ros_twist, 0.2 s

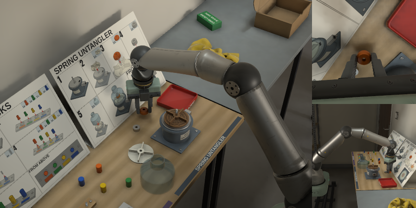R 652 -78 44, 0 0 -100, -74 -68 0, 30. Camera -45 836 1125, 42 -60 -68, -82 -58 0

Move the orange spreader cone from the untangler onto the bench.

twist: {linear: {x: 0.001, y: 0.000, z: -0.107}, angular: {x: 0.02, y: -0.01, z: 0.05}}
gripper: {position: 0.020}
